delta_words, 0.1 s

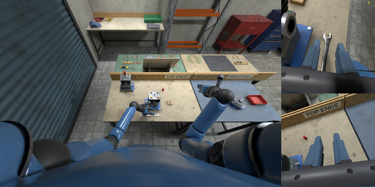R 436 529 420, 12 62 78, 99 0 -16, 24. L 117 823 348, 77 64 4, 6 0 -100, 34. Base. Head 0 56. Camera 907, 0 83 56, 100 0 0

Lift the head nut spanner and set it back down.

R right 0 L right 1 down 3 tipaway 0 B500500500 E500500
